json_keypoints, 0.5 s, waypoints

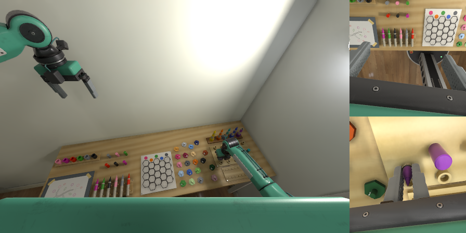R 481 -333 28, 0 0 -100, 17 -99 0, 14. L 502 366 599, 0 0 -100, 0 -100 0, 110. Base. Head 0 49. Camera 133 1 902, 65 0 -76, 0 -100 0
{"right": {"points": [481.4, -332.8, 148.4, 478.1, -316.0, 28.5, 483.9, -349.3, 28.4]}, "left": {"points": [502.1, 366.3, 719.1, 501.9, 301.1, 599.2, 501.8, 431.1, 599.0]}, "base": [0.0, 0.0, 0.000], "head": [-0.002, 0.861]}

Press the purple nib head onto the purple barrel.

{"right": {"points": [510.3, -361.0, 210.6, 507.8, -347.0, 90.6, 512.7, -375.2, 90.7]}, "left": {"points": [501.9, 366.3, 719.1, 501.8, 301.0, 599.3, 501.7, 431.0, 599.0]}, "base": [0.0, -0.1, 0.000]}
